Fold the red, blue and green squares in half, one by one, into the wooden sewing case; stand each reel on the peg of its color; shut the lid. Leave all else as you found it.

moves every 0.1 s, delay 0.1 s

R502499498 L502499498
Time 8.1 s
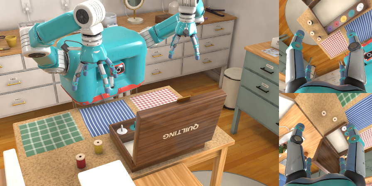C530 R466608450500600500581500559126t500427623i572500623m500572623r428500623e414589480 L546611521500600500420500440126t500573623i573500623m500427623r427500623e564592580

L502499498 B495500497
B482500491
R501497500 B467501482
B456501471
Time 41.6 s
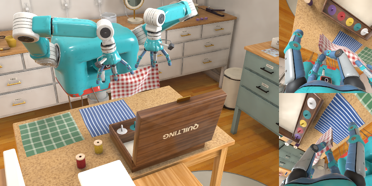C530 R474640520511599505470498595000t500494625i576500622m500506628r425500622e397582510 L516635542500600500518500402000t500504620i575500622m500491620r425500622e556589602

R512498476493501506500 L512509478497493498500
R516502468494500501500 L516509469495496498500
R516506464495500499500 L516508465495499498500
R517506465494500498500 L517507465495500497500
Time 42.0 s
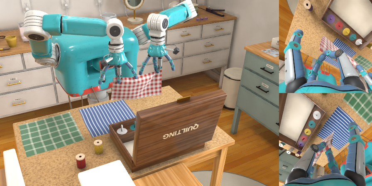C530 R479640510502600496471505596000t500494625i576500622m500506628r425500622e405583511 L521639533502600496528495404000t500504620i575500622m500492620r425500622e555591599

R517506466494500497500 L517506465494500497500
R517507465495500497500 L517507466494500497500
R518507465495500497500 L516507465494500497500
R517507466495500497500 L516507466495500497500
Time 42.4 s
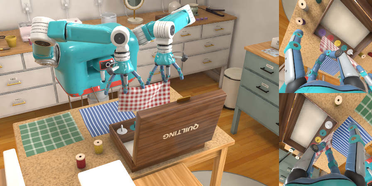C530 R486643494505599489472513595000t500494625i576500622m500506628r425500622e412588510 L529643518506599489528487405000t500505620i575500622m500492620r425500622e552595591

R514505471495500498500 L514505471495500498500
R511503477496500498500 L511503477496500498500
R506501488 L506501487
R502500496498500499500
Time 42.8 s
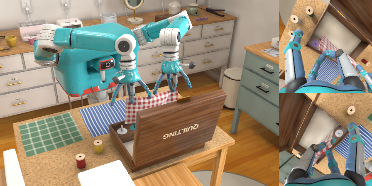C530 R493646481508598483472519594000t500494625i576500622m500506628r425500622e418593509 L535646505509598482527480406000t500505620i575500622m500492620r425500622e548600584

hold
L500498502499500500500
R499498501
R499498501
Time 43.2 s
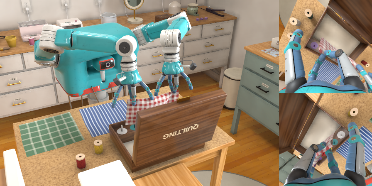C530 R494646480509598481472521594000t500494625i576500622m500506628r425500622e419594509 L536646503509598481527480406000t500505620i575500622m500492620r425500622e547601584

hold
hold
hold
R500498501 L499498501
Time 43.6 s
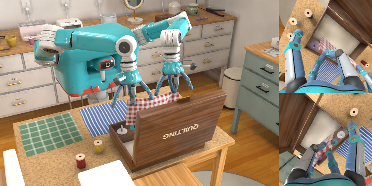C530 R494646480509598481472521594000t500494625i576500622m500506628r425500622e419594509 L536646503509598481527479406000t500505620i575500622m500492620r425500622e547601584

hold
hold
R499498501
hold
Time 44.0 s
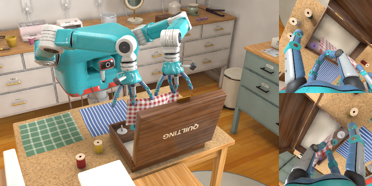C530 R494646480509598481472521594000t500494625i576500622m500506628r425500622e419594509 L536646503509598481527479406000t500505620i575500622m500492620r425500622e547601584

hold
hold
R500509501500499500500 L500509500500501499500
R500521501499498501500 L500521500
R500528500498498502500e502508497 L500528500500501498500
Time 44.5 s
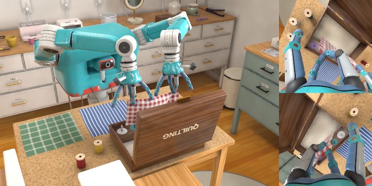C530 R494647480509598481472521594000t500494625i576500622m500506628r425500622e419594508 L536647503510598481527479406000t500505620i575500622m500492620r425500622e547601584

R500530500497497501500e502507497 L500530501499501498500
R500530500497497501500 L499530500499501497500e503508499
R501529499497497501500 L500529499499501497500
R503528495496497500500 L502527495498502497500
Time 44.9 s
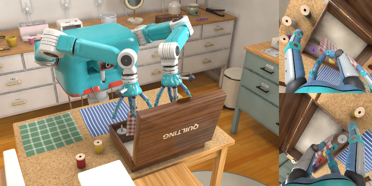C530 R494661480508597478468524592000t500494625i576500622m500506628r425500622e420598507 L536661503513597481525478406000t500505620i575500622m500492620r425500622e550606583

R505526492495497500500 L504526492496502497500
R506523489494497500500 L505523488495501496500
R507520487493497499500 L506520486495501495500
R507519485493497499500 L507519485495502495500
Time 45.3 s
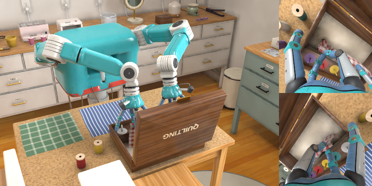C530 R496673476508595471463530588000t500494625i576500622m500506628r425500622e423603506 L538672499517595476521472406000t500505621i575500622m500492620r425500622e550611581

R507517485493497499500 L507517485495502495500
R508515485494498499500 L508515485495501496500
R508512484494498499500 L507512484495501496500
R508509483494498499500 L508510483495501496500
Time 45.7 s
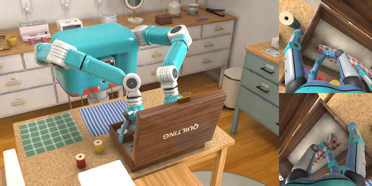C530 R499681469511592463460538583000t500494625i576500622m500506628r425500622e427609505 L542680492523592469517465408000t500505621i575500622m500492620r425500622e548616577

R508508484494498499500t500516490m500475486 L508508483495501496500
R508507485494499498500t500515492i498500501m500477488 L507507484495501497500t500494497m500508496
R508507487495499498500t500516490m500475486 L506507487496501497500t500495498m500507497
R505504492497499499500t500517489m500473484 L503504492t500494497i497500502m500508496
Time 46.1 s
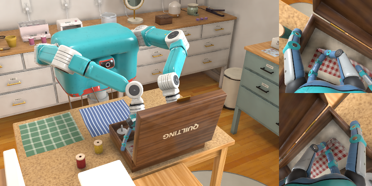C530 R503685462513588455459546579000t500494625i581500620m500506628r425500622e430614506 L545685485528588462514458411000t500505621i579500620m500492620r425500622e544621574

Rt500518489i495500502m500472484 Lt500492495i497500502m500511494
L499498500499500500500t500491495m500512493
Ri494500503 Li495500503
Lt500493496m500509495
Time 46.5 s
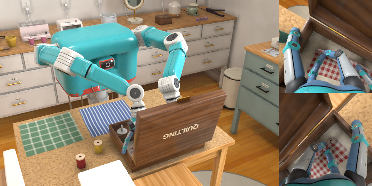C530 R504686459514587453459548577000t500493625i582500618m500505627r425500622e432616506 L546686483529587460513455411000t500505621i581500619m500492620r425500622e543623573

Ri496500502 Lt500495497i496500502m500507497
Rt500511492i499500500m500482490r494500497 Lt500500499i500500499m500503499r495500497
Rt500497497i506500496m500501496r488500494 Lt500509501i507500495m500494501r486500492
Rt500488498i510500494m500515497r484500491 Lt500515501i508500495m500488502r486500491
Rt500487498i511500493m500514495 Lt500514502i514500491r489500493
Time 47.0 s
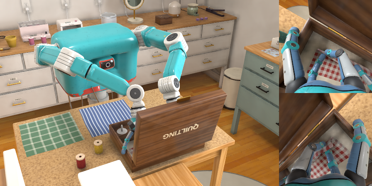C530 R504686459514587453459548577000t500491624i586500616m500504626r417500618e432616506 L546686482529587460513455412006t500509622i584500617m500490621r417500618e543623573

Ri508500493m500519497r491500493 Lm500492502r490500493
Rt500496500m500511500
Rm500505501 Li502500498r495500496
Ri503500497r497500497
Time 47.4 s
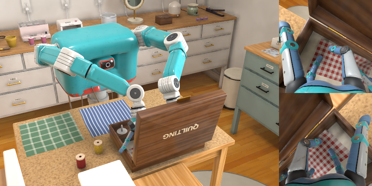C530 R504686459514587453459548577028t500479623i594500611m500521623r408500612e432616506 L546686482529587460513455411027t500520623i596500609m500480623r405500610e543623573

Ri503500497 Li501500499
Rr498500498 Li503500498
Rr496500496
Li501500499
R499496501t500496500m500504500 L500497501t500504500m500496500
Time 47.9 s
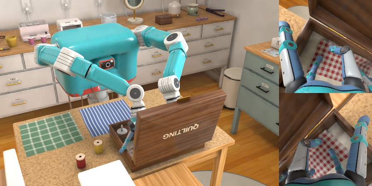C530 R504686459514587453459548577028t500479623i593500612m500521623r408500612e432616506 L546686482529587460513455411027t500521623i596500609m500480623r404500608e543623573

R497487502503501499500t500488500m500513500 L499487504502500503500t500512500m500487500
R494477506507503499500t500480500m500520500 L497476508505500505500t500520500m500480500
R486469514511504499500m500517500 L491467517507499508500m500482500
R478468522513505500500 L483466525508498509500m500489500
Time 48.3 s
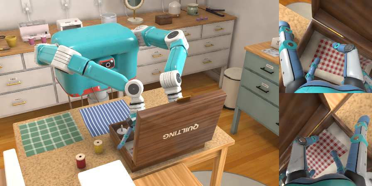C530 R502680461514590459461543582057t500464623i593500612m500534624r408500612e430613506 L545680485525590464515460410056t500536624i596500609m500466623r404500608e544620574

R470474529513504501500 L474473532509498508500
R466484534511503502500 L468485536509498507500
R464491536510503503500r498500498e468477497 L465491537508498506500
R464493536510503503500 L465493537508498506500
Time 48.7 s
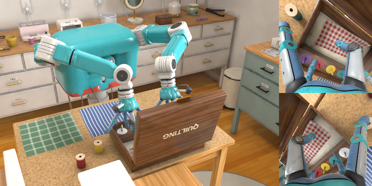C530 R489671474510596474466528590070t500458623i593500612m500541623r408500612e417603503 L534671499514596476522474406069t500541623i596500609m500459623r404500608e548612579

R463493537509503503500r496500496 L464493538508498505500
R463494537509503503500 L464494537508498505500e500486507
R463496537509503503500 L464495537508498505500
R464499536508503503500 L465498537508499505500
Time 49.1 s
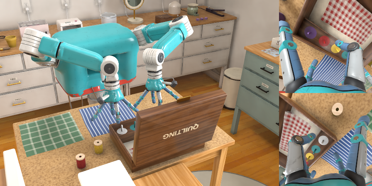C530 R473669490506599487469514594070t500458623i593500612m500541623r408500612e403595502 L518669515508599488526486404069t500541623i596500609m500459623r404500608e549605583

R464505535507502502500e473492501 L465504535506499504500
R464511534506502502500 L465511533505500503500
R465517533504502502500 L465517532504501503500
R466521532503501502500 L467521531503501502500
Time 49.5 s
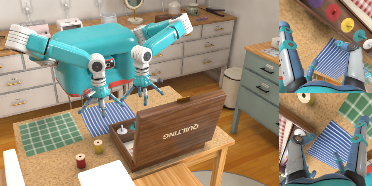C530 R458673505502600496472504596070t500458623i593500612m500541623r408500612e391592502 L502672529502600496527496404069t500541623i596500609m500459623r404500608e549603584

R468523531503501501500 L469523529502501501500
R469523529503501501500 L470522527502501501500
R475518523502501501500e492501499 L475518522502501501500
R482512516 L483512516
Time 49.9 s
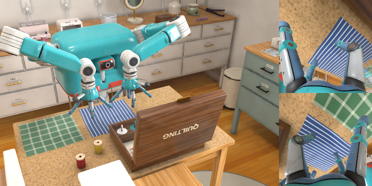C530 R444683518501600500474500597070t500458623i593500612m500541623r408500612e384593501 L489682541501600499526499403069t500541623i596500609m500459623r404500608e546605581

R491505509 L491506509
hold
hold
hold
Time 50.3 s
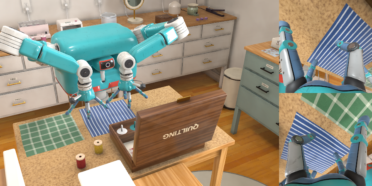C530 R441685521500600500474500597070t500458623i593500612m500541623r408500612e383593501 L486685544501600500525500403069t500541623i596500609m500459623r404500608e544606579

hold
hold
R500500500
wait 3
R499507501 L500507501
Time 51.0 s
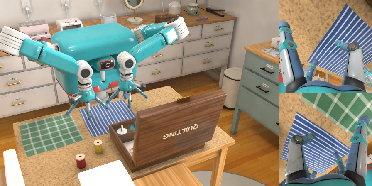C530 R441686520500600500474500597070t500458623i593500612m500541623r408500612e383593501 L486685544500600500526500403069t500541623i596500609m500459623r404500608e544606579

R499516502 L500516501
R498522502 L500522500
R499522502 L500522500
R499517502 L500518501
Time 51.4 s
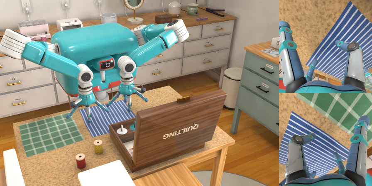C530 R441692521500600500474500597070t500458623i593500612m500541623r408500612e386596499 L486691544500600500525500403069t500541623i596500609m500459623r404500608e544609577

R500511501 L500511501
R499505501 L499505501
hold
hold
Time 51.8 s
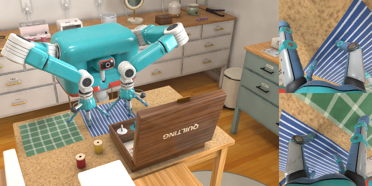C530 R441697521500600500474500597070t500458623i593500612m500541623r408500612e388600498 L486696544501600500525500403069t500541623i596500609m500459623r404500608e543612576

R499501500501500500500t500504500m500496501 L499501500500500501500t500496500m500504501
R499500500t500505500m500495501 L499500500501500501500t500495500
Lt500495500m500505500
Rt500505500m500495500 Lt500495500m500505500
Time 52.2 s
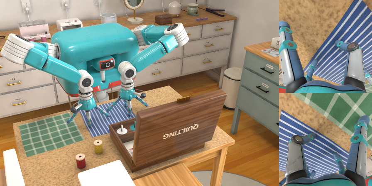C530 R441697521500600501474499597069t500458623i593500612m500541623r408500612e388600498 L486696544500600501525501403068t500540623i596500609m500459623r404500608e544613576

Rt500505500 Lt500494500m500506500
Rt500505500m500495500 Lm500505500
Rt500506500m500499500 Lt500494500m500506500
Lt500494499
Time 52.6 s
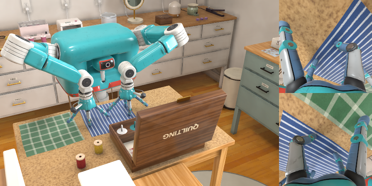C530 R441697521500600501474499597066t500461624i593500612m500540623r408500612e388600498 L486696544500600501526501403062t500538624i596500609m500462624r404500608e544613576

Rt500502499 Lt500498499m500506499
Rt500506498i503500498m500490498r497500497 L500501502m500506499
Rt500511497i499500500m500483496r499500500
Rt500513497i497500503m500479495r503500502 Lm500505500
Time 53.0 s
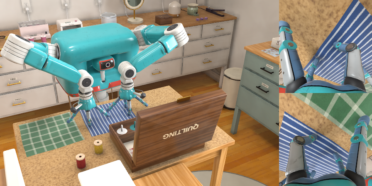C530 R441697521500600501474499597063t500463623i593500611m500540623r408500612e388600498 L486696544500600501525501403057t500536623i596500609m500466623r404500608e544613576

Rt500513497i495500504m500482495r504500503 Lm500505500
Rt500511498i495500504m500487497r505500504 Lt500500501
Rt500509498i495500504m500491498r506500504 Lm500506500
Rt500498503i507500494m500505505r493500494
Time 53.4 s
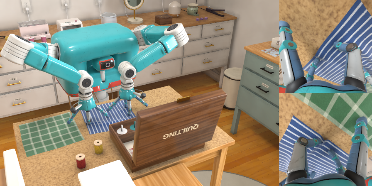C530 R440697521500600501474499597027t500478620i589500614m500518618r411500615e388600497 L486696544499600501525501403056t500537623i596500609m500467624r404500608e544613576

Rt500497504m500506506 Lm500506500
Rt500498504m500504505 Lm500506500
R500499500t500502502m500498502 Lt500500499m500507499
Rt500504501m500497501 Lt500498499m500503499
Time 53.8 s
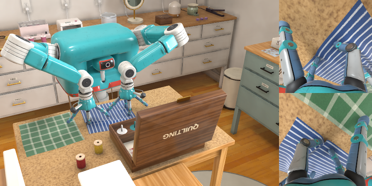C530 R440697521500600501474499597027t500480622i593500612m500520622r406500610e388600498 L486696544500600501525501403052t500537624i596500609m500471624r404500608e544613576

Rt500505500m500495500 Lt500492498i499500501m500510496r501500501
Rt500506500m500494500 Lt500488497i496500504m500517493r504500503
Rt500506500m500498500 Lt500486496i495500504m500519492r506500505
Rt500505500 Lt500488497i494500505m500514495
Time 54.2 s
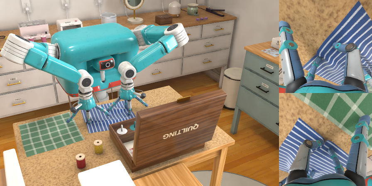C530 R440697521500600501474499597020t500485623i594500611m500518624r404500609e388600498 L486696544500600501525501403039t500531622i595500610m500479621r405500610e544613576

Rt500505500 Lt500492498i494500505m500509497r505500504
Rt500506499m500499499 Lt500495499i496500503m500506499r505500504
Rt500506499 Lt500496500i497500502m500505500r506500504
Rt500506499 Lt500503504i509500493m500492507r493500494
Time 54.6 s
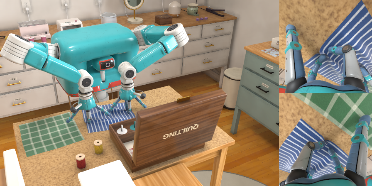C530 R440697521500600501474499597016t500490624i594500611m500519624r404500609e388600498 L486697544500600501525501403012t500519619i587500616m500493616r411500615e544613576

Rt500505500m500499500 Lt500502504m500492507
Lt500499503m500495505
Rt500505497i502500498m500492497r501500501 Lt500496502m500501502
Rt500509494i499500501m500484493r505500504 Lt500495501m500503501
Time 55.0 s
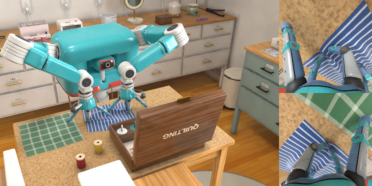C530 R441697521500600501474499597011t500495624i594500611m500519623r404500609e388600498 L486696544500600501525501403016t500518622i594500611m500488622r406500610e544613576

Rt500512492i496500503m500481490 Lt500495500m500504500
Ri494500504m500485492r505500504 Lt500495500m500505500
Ri494500504r505500504 Lt500499500m500505500
Ri494500504r505500504 Lm500505500
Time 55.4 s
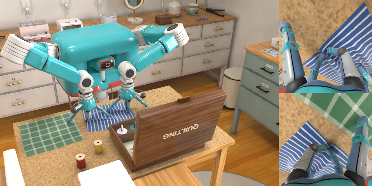C530 R440697521500600501474499597001t500498621i590500614m500512621r409500612e388600497 L486696544500600500525501403009t500514623i595500610m500491623r404500609e544613576

Ri494500504r506500504 Lm500507501
Ri494500503r506500504 Lm500507501
Ri494500503r506500504 Lt500495498m500508498
Ri494500503r506500503 Lt500491496i499500500m500511491r502500502
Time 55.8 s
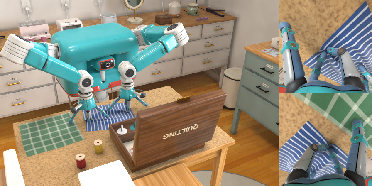C530 R440697521500600501474499597000t500498621i583500618m500512621r415500617e388600497 L486696544500600501525501403004t500514624i595500610m500496625r404500609e544612576

Ri495500503r504500502 Lt500487494i497500502m500517486r505500504
Ri496500502 Lt500488494i495500504m500517486
Rr503500501 Li495500504r505500504
Li497500502r505500504
